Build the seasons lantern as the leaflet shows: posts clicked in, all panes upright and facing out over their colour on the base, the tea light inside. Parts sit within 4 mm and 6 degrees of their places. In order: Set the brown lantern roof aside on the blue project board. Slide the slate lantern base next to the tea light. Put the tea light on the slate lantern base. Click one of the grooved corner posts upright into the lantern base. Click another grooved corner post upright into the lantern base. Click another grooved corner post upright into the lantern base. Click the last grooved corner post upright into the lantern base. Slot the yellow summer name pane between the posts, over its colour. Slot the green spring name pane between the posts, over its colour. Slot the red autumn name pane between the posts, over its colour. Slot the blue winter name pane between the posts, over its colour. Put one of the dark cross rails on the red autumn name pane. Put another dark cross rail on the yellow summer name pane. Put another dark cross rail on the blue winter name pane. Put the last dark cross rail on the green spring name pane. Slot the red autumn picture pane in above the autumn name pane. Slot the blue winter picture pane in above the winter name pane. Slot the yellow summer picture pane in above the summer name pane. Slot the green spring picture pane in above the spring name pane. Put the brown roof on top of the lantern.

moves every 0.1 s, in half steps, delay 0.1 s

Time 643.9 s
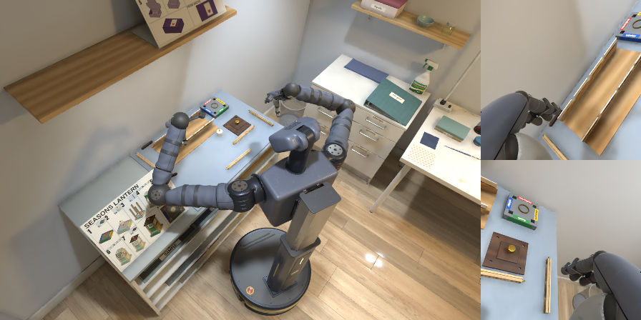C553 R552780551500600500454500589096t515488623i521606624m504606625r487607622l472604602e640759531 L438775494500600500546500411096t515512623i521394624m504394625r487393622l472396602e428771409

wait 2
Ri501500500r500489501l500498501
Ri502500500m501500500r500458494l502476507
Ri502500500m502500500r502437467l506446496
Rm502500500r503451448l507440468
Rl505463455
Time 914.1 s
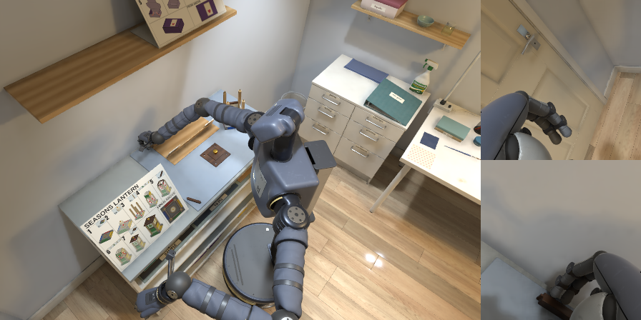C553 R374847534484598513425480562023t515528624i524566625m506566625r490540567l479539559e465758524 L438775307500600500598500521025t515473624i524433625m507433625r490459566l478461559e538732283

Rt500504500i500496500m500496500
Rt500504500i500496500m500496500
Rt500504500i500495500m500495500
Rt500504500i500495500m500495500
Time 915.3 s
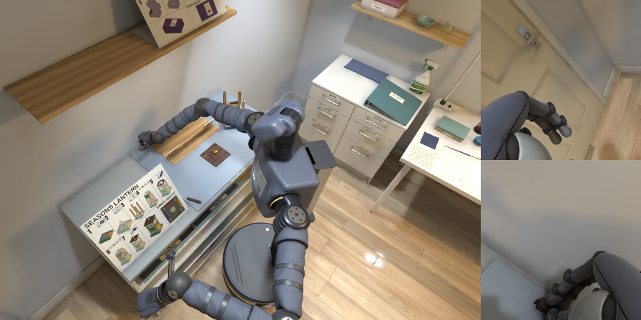C553 R374847534484598513425479562002t515540624i524555626m506558625r490540566l479539559e465758524 L439775307500600500598500521025t515473624i524433625m507433625r490459566l478461559e538732283

R497508502t501511496m500494497r500500497
Rr500500497l501501497
R500508500499500498500t501507497r500500497
R500508500r500500497l501501498
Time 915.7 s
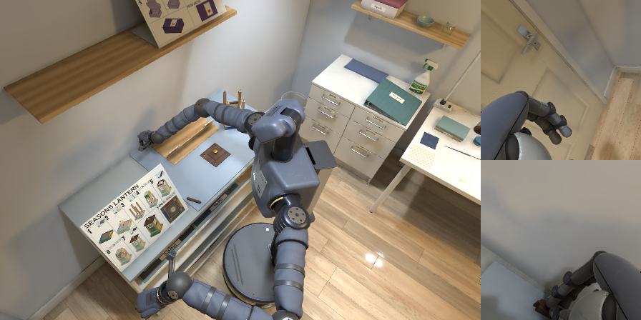C553 R373846534484598513425479562000t515544623i524553626m507558625r490540563l479540556e465758524 L439775307500600500598500521025t515473624i524433625m507433625r490459566l478461559e538731283

Rr500500497l500500498
hold
Rr500501497l500500498
hold
R499506498
R496504495r499501499l500501499
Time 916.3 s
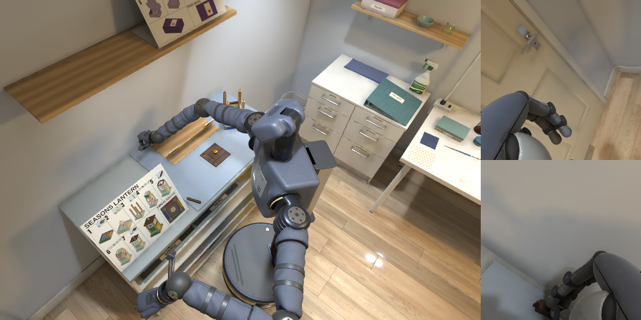C553 R373846534484598513425480563000t514545622i524553626m507558625r490540558l479541552e465758524 L439775307500600500598500521025t515473624i524433625m507433625r490459566l478461559e538732283

R492504489
R484504479
R481504474r500501499
R479504473
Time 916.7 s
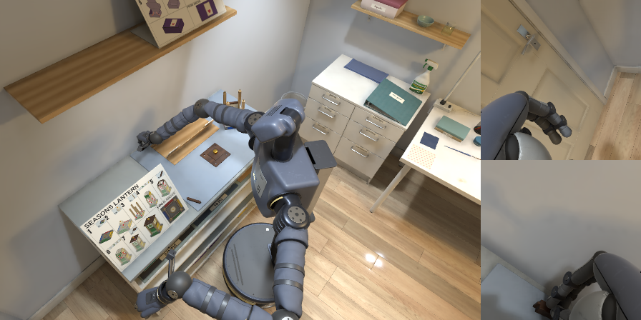C553 R372846533485598513425480563000t514544622i524552625m507558625r490541557l478542552e464759522 L439775307500600500598500521025t515473624i524433625m507433625r490459566l478461559e538732283

R481504474
R482504476
R486504481
R488504484
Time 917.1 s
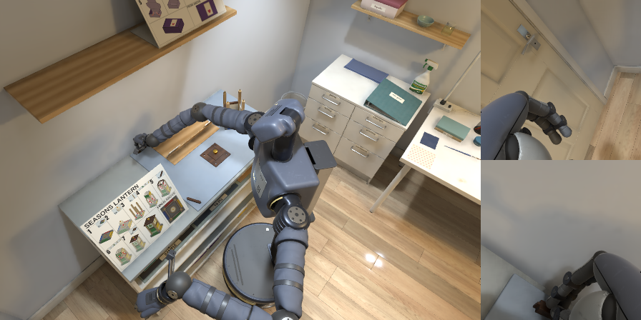C553 R368846528485598513425480563000t514544622i524552625m507558625r490542556l478542551e461760517 L439775307500600500598500521025t515473624i524433625m507433625r490459566l478461559e538732283

hold
hold
hold
R504504495
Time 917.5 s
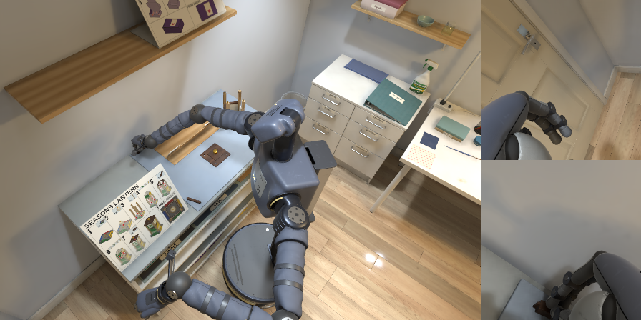C553 R367846526485598513425480563000t514544622i524552625m507558625r490542556l478542551e460761515 L439775307500600500598500521025t515473624i524433625m507433625r490459566l478461559e538732283

R509504488
R518504481
R523504478
R525504476
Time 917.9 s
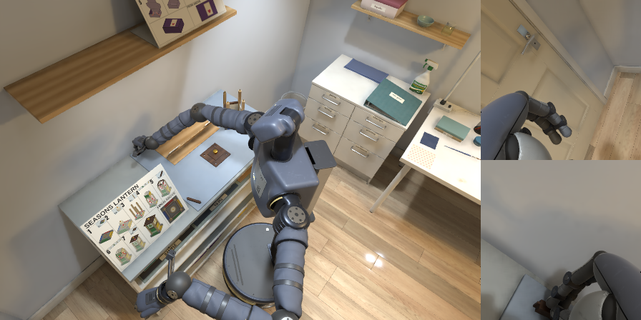C553 R368846524484598513425480563000t514544622i524552626m507558625r490542556l478542551e461760517 L439775307500600500598500521025t515473624i524433625m507433625r490459566l478461559e538732283

R526504475e505488514
R525502476
R522500479
R513496488
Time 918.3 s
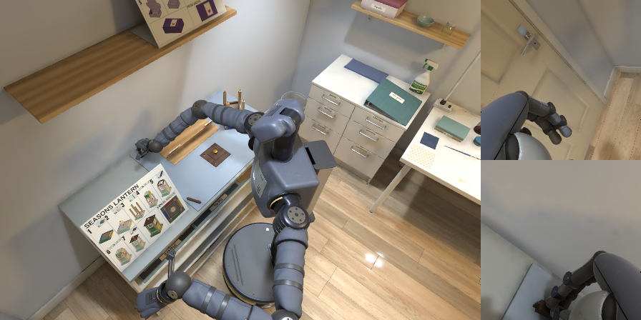C553 R373846519484598513425480563000t514544622i524552626m507558625r490542556l478542551e462758520 L439775307500600500598500521025t515473624i524433625m507433625r490459566l478461559e538732283

R505492496
R500492500
hold
hold
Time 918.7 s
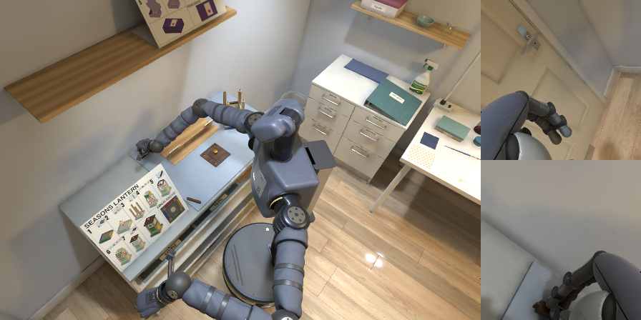C553 R375845518485598513425480563000t514544623i524552625m507557625r490542556l478542551e463757522 L439775307500600500598500521025t515473624i524433625m507433625r490459566l478461559e538732283

hold
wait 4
R498498501496496495500t502504498i499497498m499496498r500501500
R497496502493494490500t502495501i500506500m499502500r500499502l500500502
R495496506489490486500t501485502i501514501m500510501r500499505l501497505
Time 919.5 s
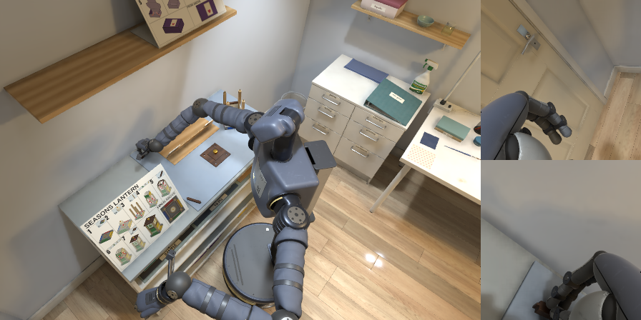C553 R375845518487599511423483562000t514543623i523552625m506557625r490542556l478542551e463757522 L439775307500600500598500521025t515473624i524433625m507433625r490459566l478461559e538732283

R495496506486486481500t501481502i501514501m500513501r500498508l500498504
R495494506487488482500i500512500r500499507
R495494504490492487500m500504500l500500502
hold
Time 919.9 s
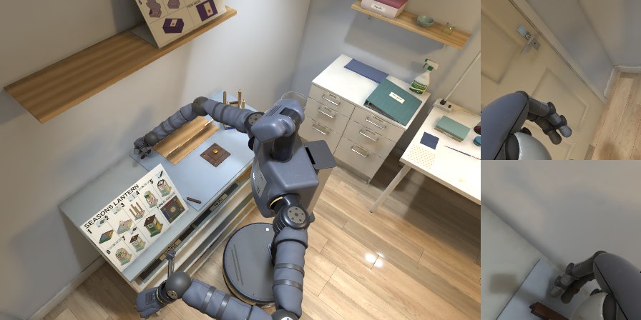C553 R374844518498600501417498556028t515526624i524568625m506569625r490540565l478539556e463755522 L439775307500600500598500521025t515473624i524433625m507433625r490459566l478461559e538732283

R498500501499498498500
R500500500l501500502
hold
hold
Rl500500501
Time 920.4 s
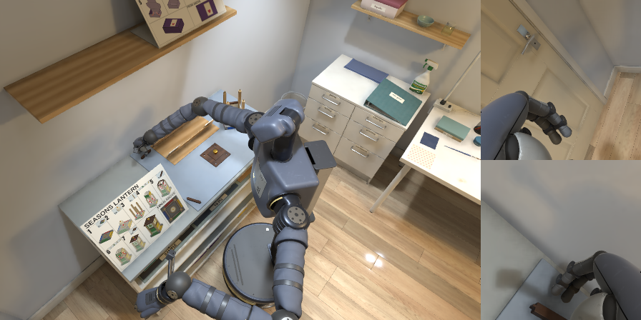C553 R374844518500600500416500555030t515524624i524570625m506569625r490540566l479539558e463755522 L439775307500600500598500521025t515473624i524433625m507433625r490459566l478461559e538732283

R500502500t500504500i500496500m500496500
R500508500500498500500t500505500i500495500m500495500
R500516500500496500500t500505500i500495500m500495500
R500520500500494500500t500504500i500495500m500495500
R502520499500494500500t500504500i500495500m500495500
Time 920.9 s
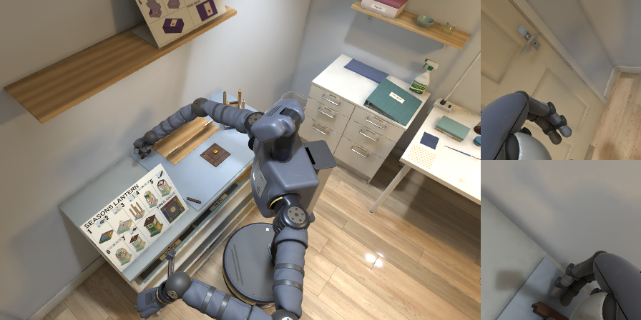C553 R374846518500600500415500553020t515529624i524564625m506564625r490540566l479539559e462756522 L439775307500600500598500521025t515473624i524433625m507433625r490459566l478461559e538732283

R502512499t500504500i500495500m500495500
Rt500504500i500495500m500495500
Rt500504500i500495500m500495500
Rt499500500i500494500m500494500
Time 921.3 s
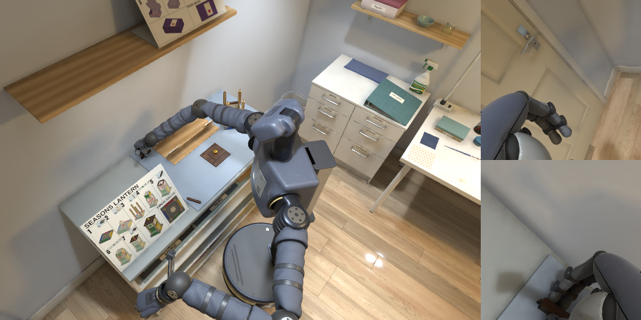C553 R374848518500600500414500551010t515533625i524558626m506558626r490540566l479539559e462757521 L439775307500600500598500521025t515473624i524433625m507433625r490459566l478461559e538732283

Rt500504499i499498499m500498499
Rt501511496i499497498m500497497r500500498l500500498
Rt502517494i499496497m500496496r500500497
Ri499494498m499494497r500500497l501500497
